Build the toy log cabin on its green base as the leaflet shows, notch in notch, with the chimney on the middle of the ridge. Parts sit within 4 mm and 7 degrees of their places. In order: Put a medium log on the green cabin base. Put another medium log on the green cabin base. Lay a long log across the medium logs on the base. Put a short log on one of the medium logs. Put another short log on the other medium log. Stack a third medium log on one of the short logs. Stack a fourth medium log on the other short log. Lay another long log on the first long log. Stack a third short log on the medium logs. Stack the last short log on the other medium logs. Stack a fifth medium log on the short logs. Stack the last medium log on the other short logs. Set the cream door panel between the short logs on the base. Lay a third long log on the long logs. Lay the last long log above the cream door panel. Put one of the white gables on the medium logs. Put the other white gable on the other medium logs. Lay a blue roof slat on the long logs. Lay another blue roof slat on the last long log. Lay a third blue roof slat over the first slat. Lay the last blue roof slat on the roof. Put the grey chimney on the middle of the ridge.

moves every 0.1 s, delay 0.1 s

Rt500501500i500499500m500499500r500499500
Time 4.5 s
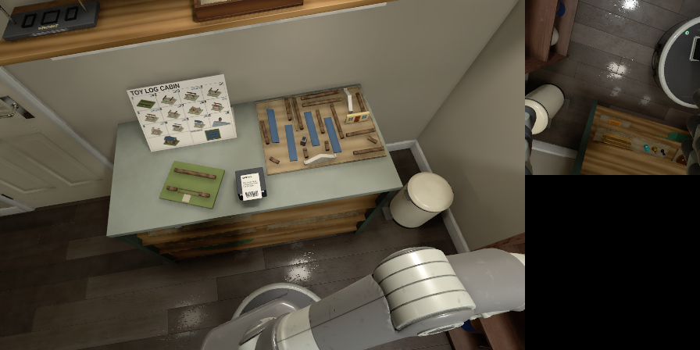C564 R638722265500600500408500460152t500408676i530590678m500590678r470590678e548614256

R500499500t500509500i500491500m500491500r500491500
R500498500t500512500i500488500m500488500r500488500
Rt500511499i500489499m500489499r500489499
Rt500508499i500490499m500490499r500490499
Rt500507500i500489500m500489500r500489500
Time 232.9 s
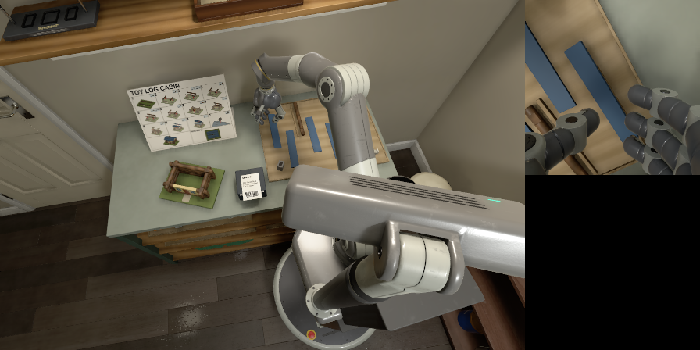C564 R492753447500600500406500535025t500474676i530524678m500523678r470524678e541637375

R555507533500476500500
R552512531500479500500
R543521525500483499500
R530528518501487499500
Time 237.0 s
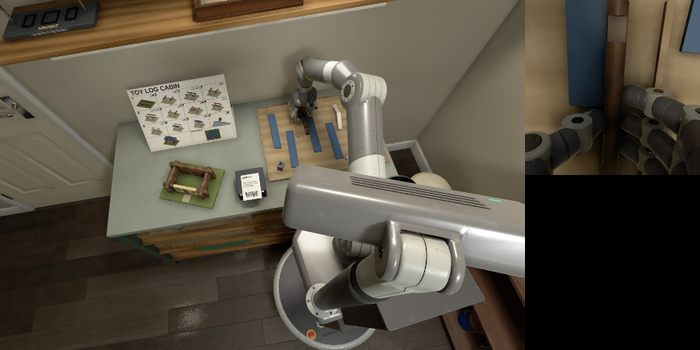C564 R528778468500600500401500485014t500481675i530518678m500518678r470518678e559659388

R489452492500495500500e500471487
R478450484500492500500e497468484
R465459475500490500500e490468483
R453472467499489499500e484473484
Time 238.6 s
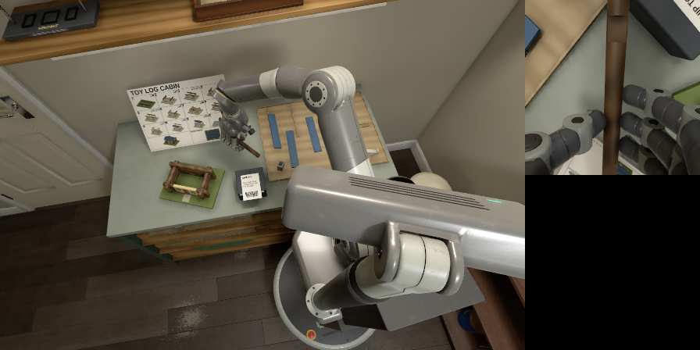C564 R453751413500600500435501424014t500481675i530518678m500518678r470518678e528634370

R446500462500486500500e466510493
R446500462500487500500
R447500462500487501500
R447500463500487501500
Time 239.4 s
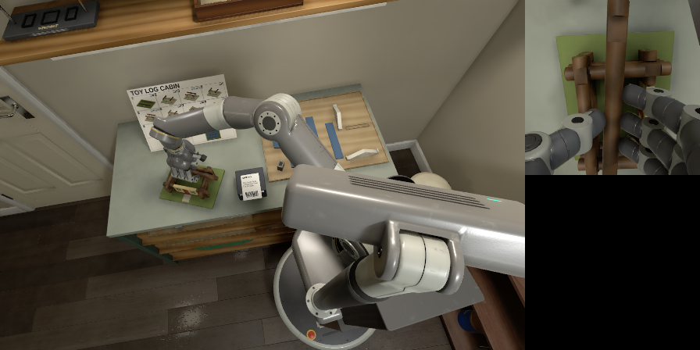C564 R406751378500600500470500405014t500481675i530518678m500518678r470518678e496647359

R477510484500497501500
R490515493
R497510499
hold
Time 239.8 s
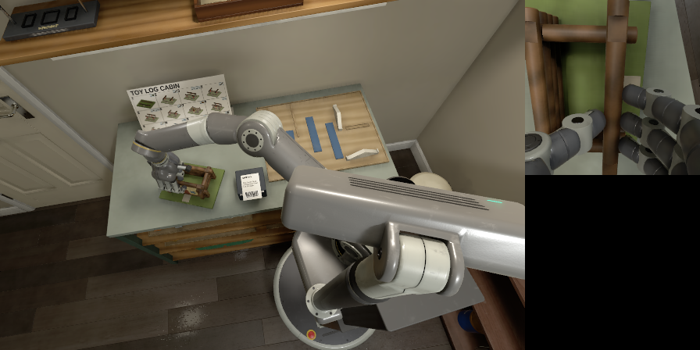C564 R395755370500600500476500403014t500481675i530518678m500518678r470518678e487654354

Rt500507497r500495498
R501500500
R500502500
R500508500501499501500
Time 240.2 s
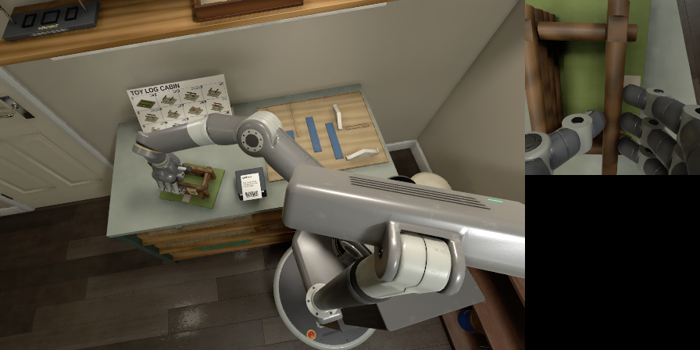C564 R395756370500600500476500403014t500481675i530518678m500518678r470518677e487654354

R501514500
R502513500
R501508500
R500503500
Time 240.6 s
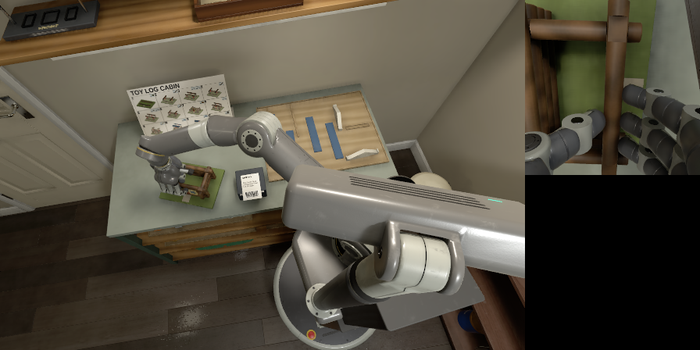C564 R395761370499600501477500403014t500481675i530518678m500517678r470517677e487656355

hold
hold
Rt500506498i500497499m500496499r500497499
Rt500502500i500499500m500499500r500499500
Rt500499500i500501500m500501500r500501500
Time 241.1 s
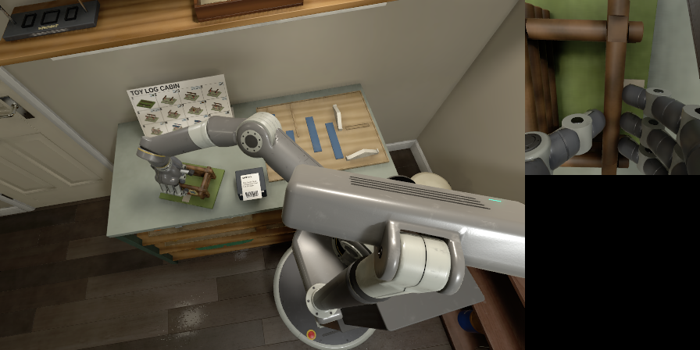C564 R395762370499600501477500403014t500480675i530517678m500517678r470517677e486656355

Rt500498500i500502500m500502500r500502500
Rt500497500i500504500m500503500r500503500
Rt500496500i500505500m500505500r500504500
hold
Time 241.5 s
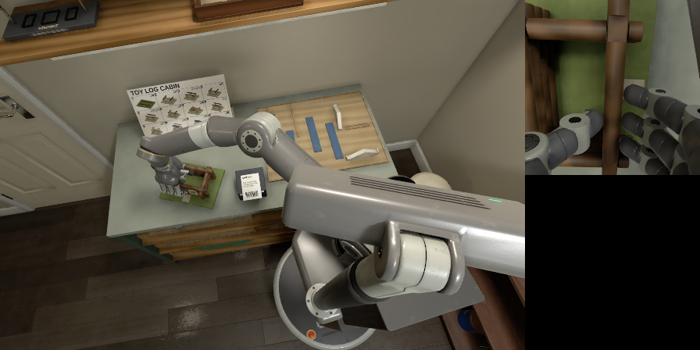C564 R395762370499600501477500403019t500478676i530520678m500520678r470520678e486656355

Rt500497500i500503500m500504500r500503500
Rt500497500i500502500r500502500
Rr500502500
R500499500
R500492500
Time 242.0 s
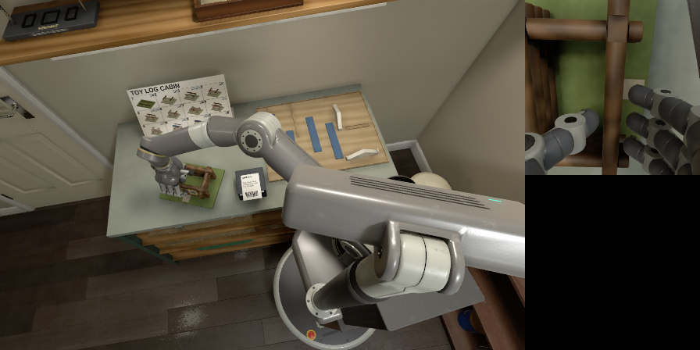C564 R395762370499600501477500403028t500474676i530524678m500525678r470524678e486656355

R500483500e504495501
R501480500e504493500
R501482500
R500489500
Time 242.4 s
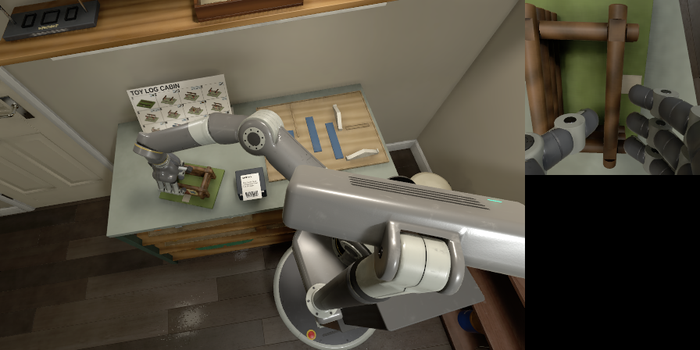C564 R395756370499600501477500403028t500473676i530524678m500525678r470524678e488654355

R500496500
hold
hold
R512493502500503500500t500499500i500501500m500501500r500501500
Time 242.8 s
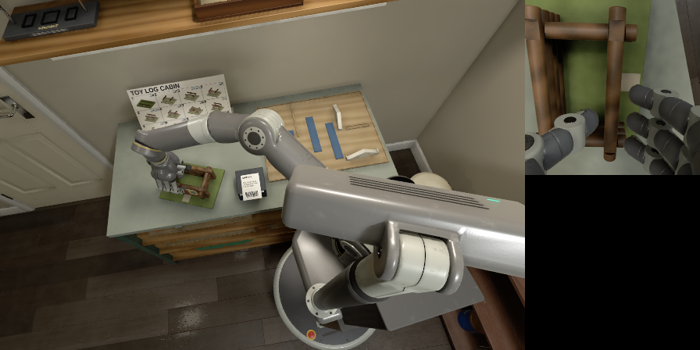C564 R395753370499600501477500403028t500473676i530524678m500525678r470524678e488653355

R526486505500507500500
R544486508500512500500
R557492510500516499500
R563497512500519499500
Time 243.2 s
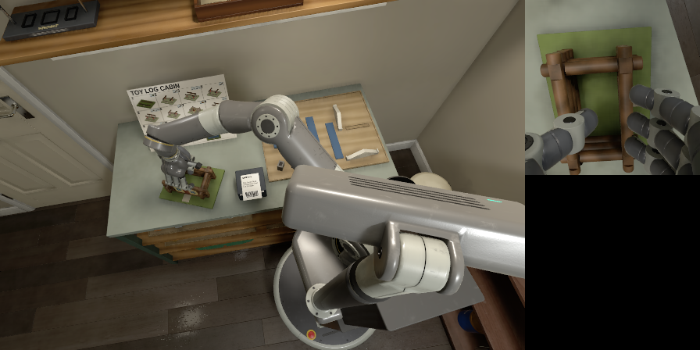C564 R409748373499600501463501407030t500472676i530525678m500526678r470525678e497643357

R564499512500521499500
R564499511499522499500e543471500
R564499511499523499500e541474497
R564500512500525499500e537475492
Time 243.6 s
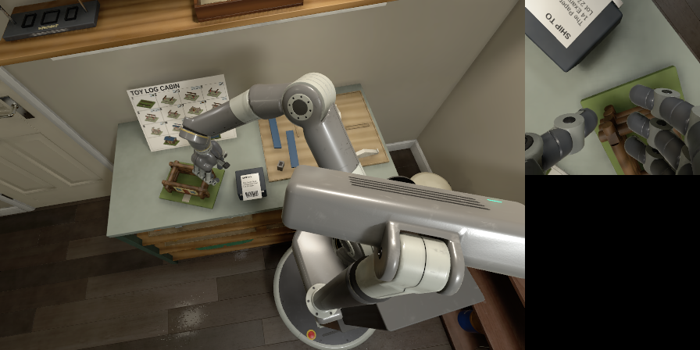C564 R434748378499600502439501421030t500472676i530525678m500526678r470525678e517628358

R564500512500526499500
R564500512500526499500
R564500512499527498500
R564500512499528498500
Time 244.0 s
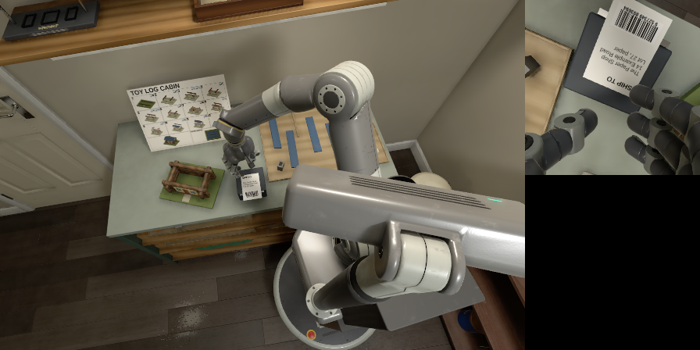C564 R466748385501600502410502456030t500472676i530525678m500526678r470525678e533617353

R563500511500528499500
R564500511500528499500
R563499512499529498500
R563500513499529498500
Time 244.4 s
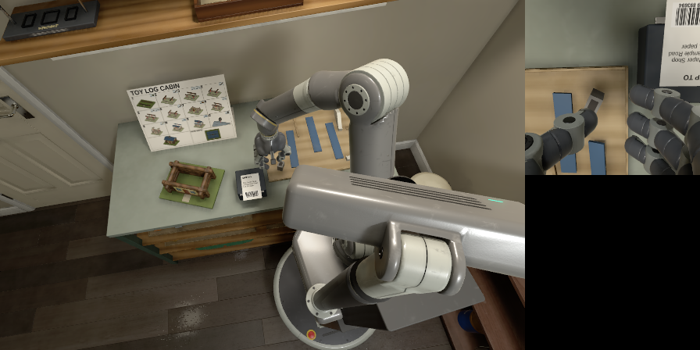C564 R495748390502600501400502499030t500472676i530525678m500526678r470525678e545609345

R563500512499528499500
R564500511500528499500
R564500512500528499500
R563500512499527499500
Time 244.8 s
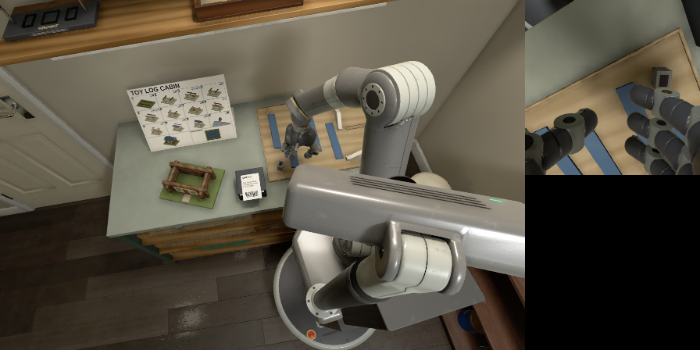C564 R520748395503600499407503537030t500472676i530525678m500526678r470525678e554606340

R564500512499526499500
R564500512499525499500
R563500512499524499500
R563501512500524498500
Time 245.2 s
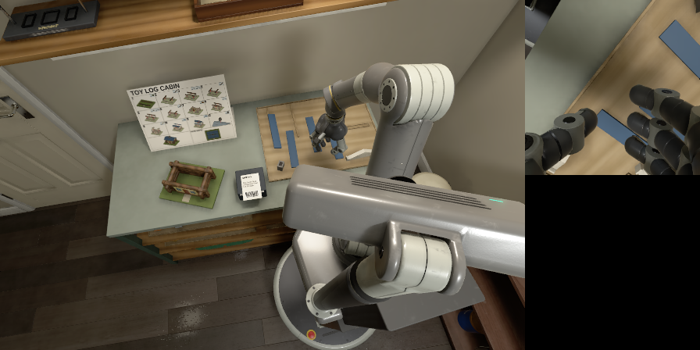C564 R552748402502600496434505575030t500472676i530525678m500526678r470525678e562606339

R563503512500522499500e522507507
R562508511499520499500
R559515511499519499500
R545524509500515499500
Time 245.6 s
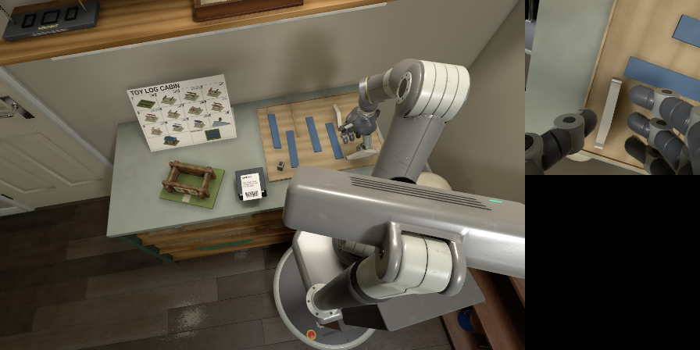C564 R580751408502600494462506592030t500472676i530525678m500526678r470525678e571609343

R530530505501512499500
R515529503501507499500
R505524501
R499513500
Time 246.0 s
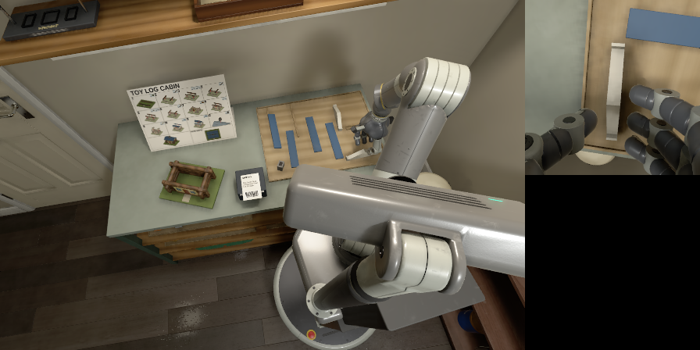C564 R592763410501600494477507597030t500472676i530525678m500526678r470525678e579617352

hold
R499500500
R500500500500500500500
hold
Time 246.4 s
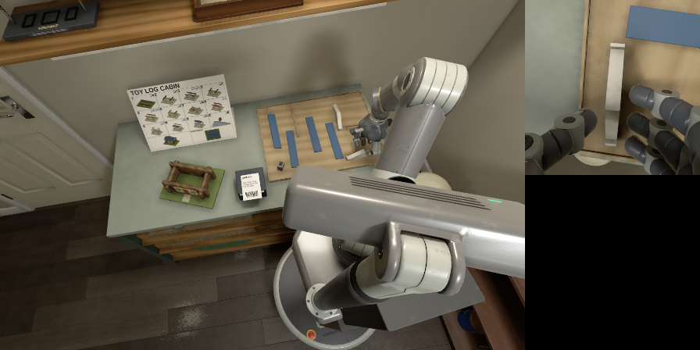C564 R592765410501600494477506597030t500472676i530525678m500526678r470525678e579618354

R499501500
R498509499
R497519498
R497522499
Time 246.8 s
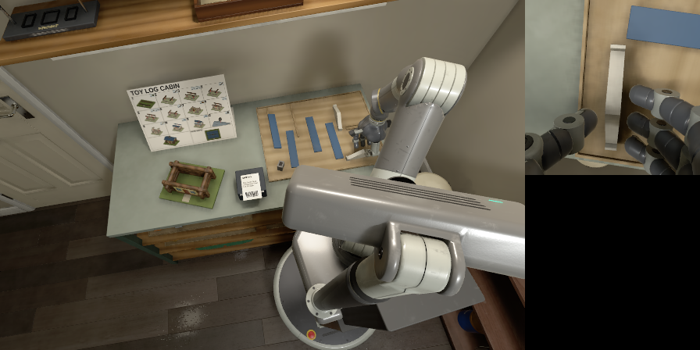C564 R591768410501600494477506597030t500472676i530525678m500526678r470525678e579619355

R498520499
R500512500
hold
hold
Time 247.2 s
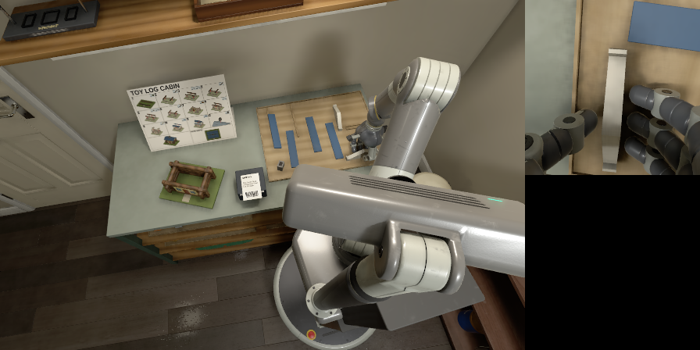C564 R591775410501600494477506597030t500472676i530525678m500526678r470525678e580624360

Rt500504500i500496500m500496500r500497500
Rt500511500i500489500m500489500r500489500
Rt500504499i500498500m500498500r500499500
Rt500502500i500498500m500498500r500499500
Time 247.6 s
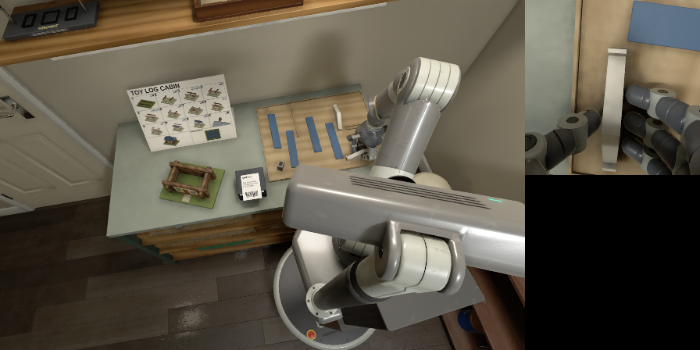C564 R591775410501600494477506597019t500478676i530520678m500520678r470520678e580624360

Rt500502500i500499500m500499500r500499500
Rt500507498i500495499m500494499r500495499
Rt500502500i500497500m500496500r500498500
Rt500499500i500496500m500499500r500496500
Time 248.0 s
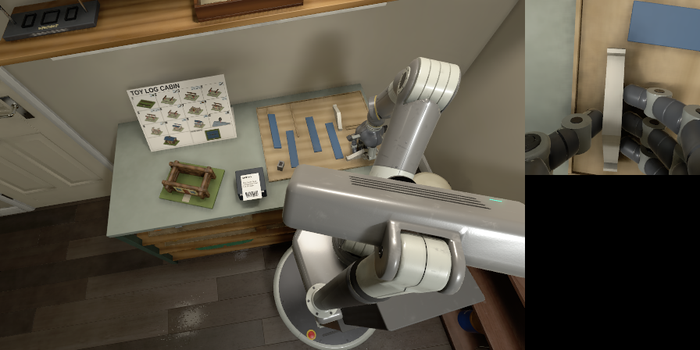C564 R591775409501600494477506597014t500480675i530518678m500518678r470519678e580624360

Rt500503499i500498499m500498499r500499500
Rt500510496i500496498m500495498r500496498
Rt500517493i500493497m500492497r500494497
Rm500492497r500493497
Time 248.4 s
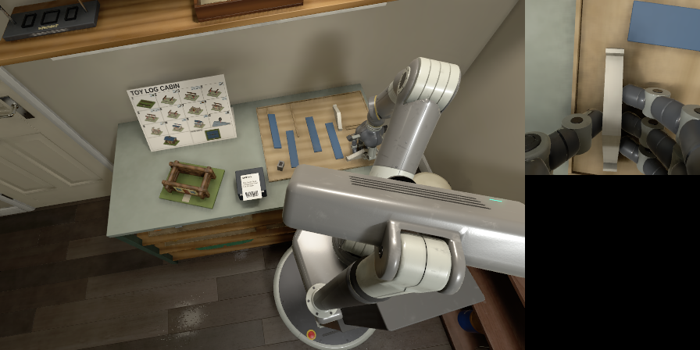C564 R591775410501600494477506597013t500481675i530517678m500517678r470518677e580624360

Rm500491497
hold
hold
R499484500i500492497
R497466499500499500500
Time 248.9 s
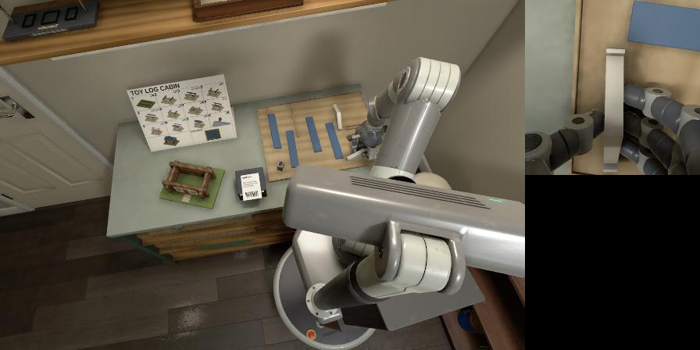C564 R591774409501600494477506597012t500482674i530517678m500517678r470518677e580624360

R489453497500496500500
R478448496500493500500
R463455494500492500500
R449467491500491500500
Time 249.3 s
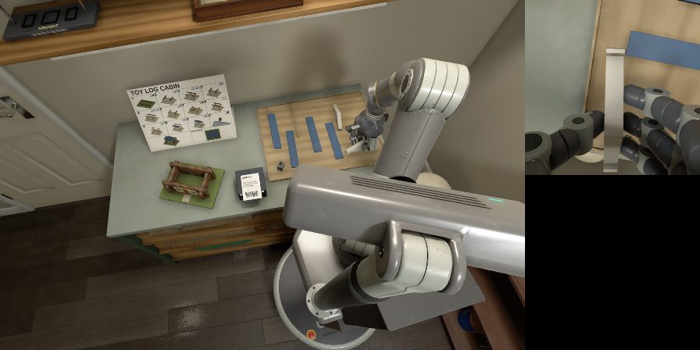C564 R586756409502600495471505596012t500482674i530517678m500517678r470518677e575613348

R440481490500489501500
R437491489500488501500
R436497489500488501500
R436499489500488501500
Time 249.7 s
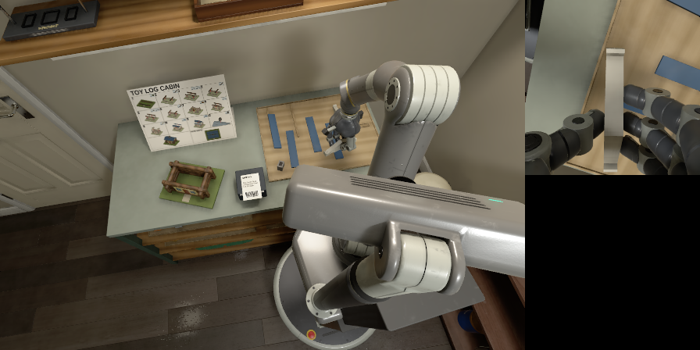C564 R561746404502600496456504590012t500482674i530517678m500517678r470518677e564606338

R436500489500488501500e485499499
R436500489501487501500e486500502
R437500489501487501500e484501504
R436500489500487501500e482503506
